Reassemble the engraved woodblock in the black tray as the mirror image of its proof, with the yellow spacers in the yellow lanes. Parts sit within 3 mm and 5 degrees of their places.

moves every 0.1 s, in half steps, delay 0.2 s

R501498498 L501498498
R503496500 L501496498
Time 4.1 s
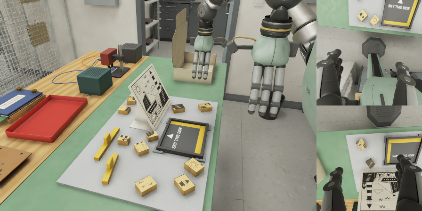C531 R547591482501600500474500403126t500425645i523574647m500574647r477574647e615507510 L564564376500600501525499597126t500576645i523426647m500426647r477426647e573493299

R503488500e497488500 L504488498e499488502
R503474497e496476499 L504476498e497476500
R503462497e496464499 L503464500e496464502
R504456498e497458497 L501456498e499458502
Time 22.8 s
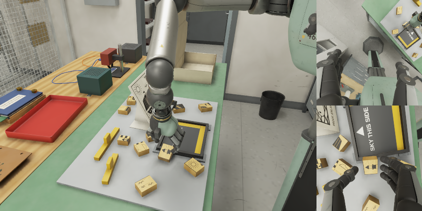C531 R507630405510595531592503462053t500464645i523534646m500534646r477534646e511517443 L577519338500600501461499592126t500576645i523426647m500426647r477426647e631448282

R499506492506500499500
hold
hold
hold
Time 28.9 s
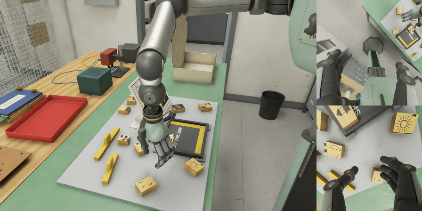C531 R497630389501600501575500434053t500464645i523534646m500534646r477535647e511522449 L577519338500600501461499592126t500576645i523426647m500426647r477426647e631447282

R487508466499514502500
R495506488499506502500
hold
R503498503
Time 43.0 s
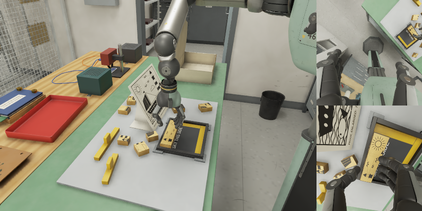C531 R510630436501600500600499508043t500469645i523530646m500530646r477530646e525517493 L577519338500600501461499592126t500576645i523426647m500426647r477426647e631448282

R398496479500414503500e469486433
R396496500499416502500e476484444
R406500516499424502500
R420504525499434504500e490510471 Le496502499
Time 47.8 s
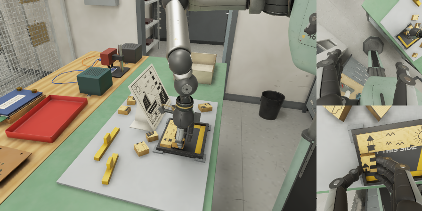C531 R522637415500600501534499594030t500476645i523523646m500524647r477519645e516521475 L577519338500600501461499592126t500576645i523426647m500426647r477426647e631448282

R500506497t500499500i500501500m500501500r500502500
Rt500499500i500501500m500501500
Rt500497500i500502500m500502500r500503500
Ri500502500
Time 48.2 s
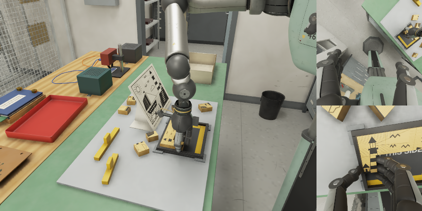C531 R521640415500600501534499594033t500475645i523525647m500526647r477520645e516523474 L577519338500600501461499592126t500576645i523426647m500426647r477426647e631448282

hold
R502496501r500502500
R502484501m500499500r500503501
R503468500499502502500t500498500i500501500m500500499r500504501
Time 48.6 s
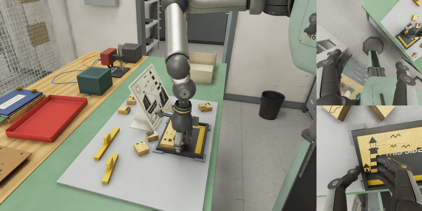C531 R521640415500600501534499594037t500473645i523526647m500527647r477523645e516523474 L577519338500600501461499592126t500576645i523426647m500426647r477426647e631448282

R500460500499510502500t500495500i500504500m500504500r500507501
R496462502500522500500t500492500i500508500m500507500r500510501
R487470500500544500500t500493500m500507500r500508500e500484503
R480480499500564500500t500495500e500492500
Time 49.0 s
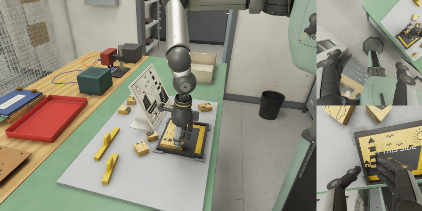C531 R521633415499600500539500592041t500470645i523529647m500529646r477528646e517520476 L577519338500600501461499592126t500576645i523426647m500426647r477426647e631448282

R476488498500578500500t500497500
R473496501500588500500
R472498500500592500500
R472498503500592500500e500508497
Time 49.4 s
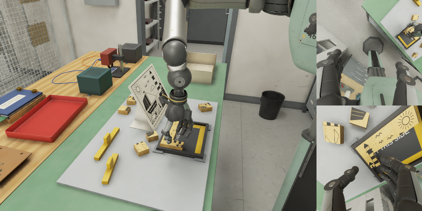C531 R516629415499600501579500561052t500464645i523534647m500535646r477534646e517518477 L577519338500600501461499592126t500576645i523426647m500426647r477426647e631448282

R473498501500590500500e498504496
R472498500499592502500e500506500
R472498500499592502500e500510497
R472498500500592500500e500510500
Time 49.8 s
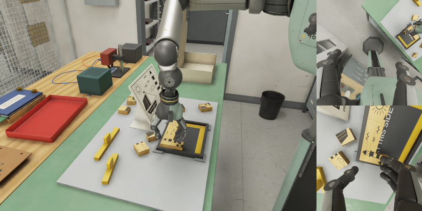C531 R509630415500600501600500495053t500464645i523534647m500535646r477534646e517520477 L577519338500600501461499592126t500576645i523426647m500426647r477426647e631448282

R472500500500592500500e498512493
R472498500500592500500e500510497
R473498501500592500500e500510497
R473498501499592502500e500510497
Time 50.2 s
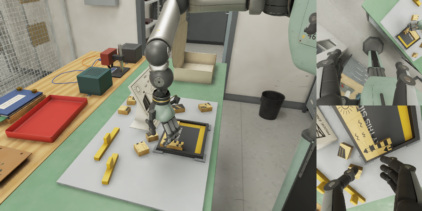C531 R503630415500600501579501438053t500464645i523534647m500535646r477534646e517523477 L577519338500600501461499592126t500576645i523426647m500426647r477426647e631448282

R472498500499592502500e498508493
R472498500500592500500
R472498500500592500500
R472498500499592502500
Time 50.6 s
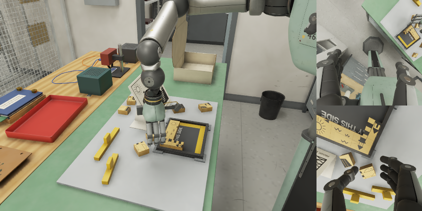C531 R495630415500600501511501401053t500464645i523534647m500535646r477534646e517525477 L577519338500600501461499592126t500576645i523426647m500426647r477426647e631448282

R473498498499592502500
R474498500498590499500
R476502501498582499500
R479506501500568500500e497508487
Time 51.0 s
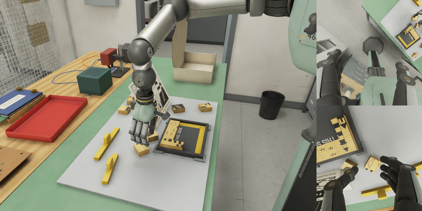C531 R489630415500600500451501413053t500464645i523534647m500535646r477534646e517528475 L577519338500600501461499592126t500576645i523426647m500426647r477426647e631448282

R487508500502548501500e496502486
R493508499500530503500e498506490
R498504499499514502500
hold
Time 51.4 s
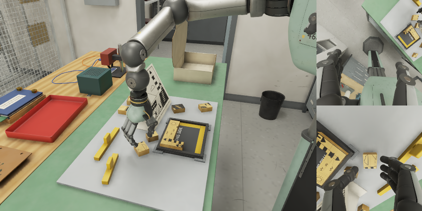C531 R484631415501600500413501450053t500464645i523534647m500535646r477534646e517530473 L577519338500600501461499592126t500576645i523426647m500426647r477426647e631448282

R503498500
hold
R503502500
R503516500502500501500
R503530500
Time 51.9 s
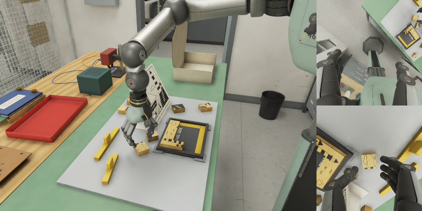C531 R484632415500600500411500454053t500464645i523534647m500535646r477534646e517531473 L577519338500600501461499592126t500576645i523426647m500426647r477426647e631448282

R503536500
R503534500t500502500i500498500m500498500r500498500
R504526501t500505500i500495500m500495500r500495500
R503514500
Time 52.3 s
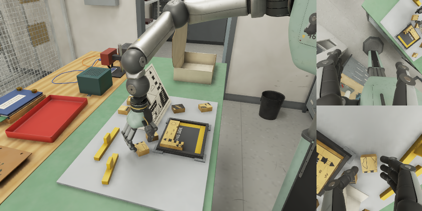C531 R484637415500600500411500454053t500464645i523534647m500535646r477534646e517533472 L577519338500600501461499592126t500576645i523426647m500426647r477426647e631448282

R503506500t500505500i500495500m500495500r500495500
Rt500505500i500495500m500495500r500495500
Rt500503500i500498500m500499500r500499500
Rt500510497i500495499m500496499r500496499
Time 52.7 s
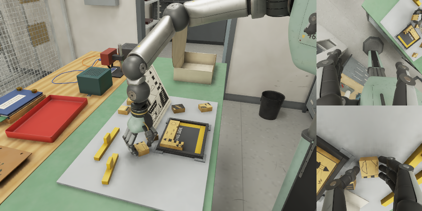C531 R484642415500600500411500454044t500468645i523530647m500530646r477530646e517536471 L577519338500600501461499592126t500576645i523426647m500426647r477426647e631448282

R502494501t500518495i500491498m500492498r500492498
R502480501t500519494m500491498r500491498
R503462500i500489497m500490498r500490498
R510450500500490500500t500516495
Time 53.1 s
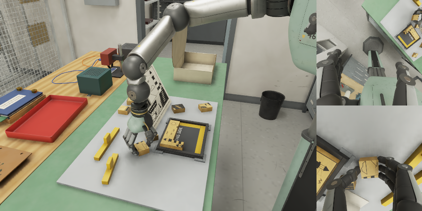C531 R484641415500600500411500454039t500472645i523528647m500528646r477528646e517536471 L577519338500600501461499592126t500576645i523426647m500426647r477426647e631448282

R517444504500478500500t500515496i500490498m500491498
R529452506500458500500t500514496i500491498r500491498
R542468509500440500500m500492498r500492498e503474521
R551484511502424501500t500513496i500492498
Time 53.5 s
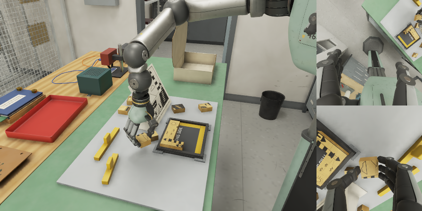C531 R486631415500600500418500443038t500472645i523528647m500528646r477528646e518531475 L577519338500600501461499592126t500576645i523426647m500426647r477426647e631448282

R555492512502416501500t500513497m500493499
R559498513501412498500
R557498513501412498500
R557498513500412500500r500493499e509490520
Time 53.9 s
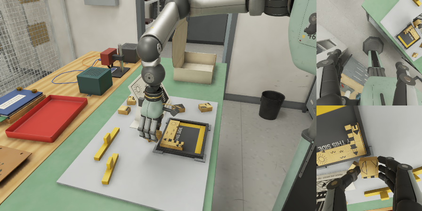C531 R497628418499600500464500407039t500471645i523528647m500528646r477528646e519527481 L577519338500600501461499592126t500576645i523426647m500426647r477426647e631448282

R559500513500410500500e507488516
R558500511500412500500
R558498511500412500500
R558498514502414501500t500512497i500493499
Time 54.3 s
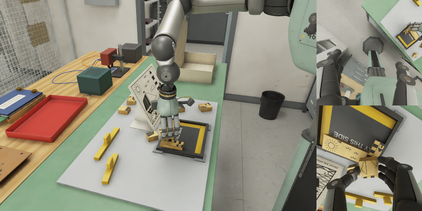C531 R510628421500600500530500405039t500471645i523528646m500528646r477528647e522525486 L577519338500600501461499592126t500576645i523426647m500426647r477426647e631448282

R558500514502414501500
R552506512501422498500m500494499e504496508
R544512510501434498500
R530516504500452500500t500511497
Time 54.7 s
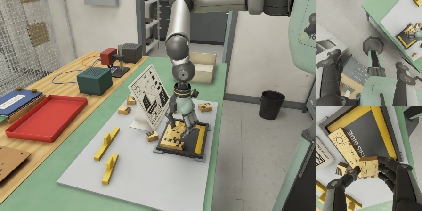C531 R522628424500600500582500443039t500471645i523528647m500528647r477528647e524525490 L577519338500600501461499592126t500576645i523426647m500426647r477426647e631448282

R519518502500472500500
R509510502500488500500
R504502501
hold
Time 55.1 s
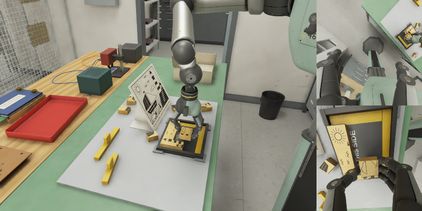C531 R528632425500600500596500471039t500471645i523528647m500528647r477528647e525526490 L577519338500600501461499592126t500576645i523426647m500426647r477426647e631448282

hold
R500514500500500497500
R498532499500498497500t500508498i500495499m500496499r500495499
R498532496500498497500t500503500i500498500m500498500r500498500
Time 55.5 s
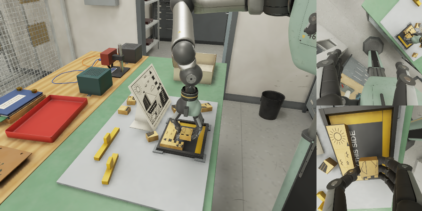C531 R528633425500600500596499472039t500471645i523528647m500528647r477528647e525526491 L577519338500600501461499592126t500576645i523426647m500426647r477426647e631448282

R498524493t500499500i500501500m500501500r500501500
R501514496
R503506497t500501500
Rt500501500
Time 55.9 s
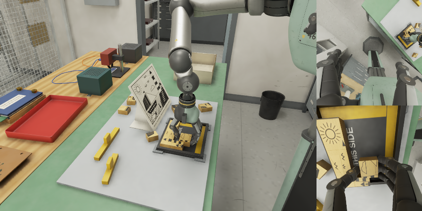C531 R527639425503600500596497473041t500469645i523529647m500529647r477529647e524529489 L577519338500600501461499592126t500576645i523426647m500426647r477426647e631448282

Rt500499500i500502500m500502500r500502500
Rt500497500i500503500m500503500r500503500
Rt500497499
hold
R503498500502500504500t500499500
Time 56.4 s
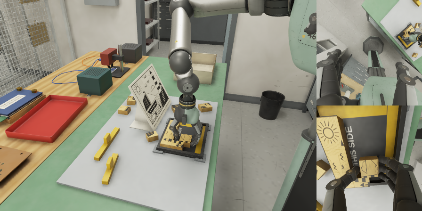C531 R527640424502600499596498473044t500468645i523531647m500530647r477530647e524530488 L577519338500600501461499592126t500576645i523426647m500426647r477426647e631448282

R506494499506502518500
R508488496509502533500
R509488495511500537500
R507490495509500530500
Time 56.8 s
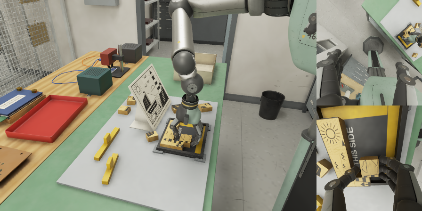C531 R527639424493600502596507472048t500466645i523532647m500532647r477532647e523530487 L577519338500600501461499592126t500576645i523426647m500426647r477426647e631448282

R494494501506500518500
R481498505
R474500507e501490508
R476500507e501488508
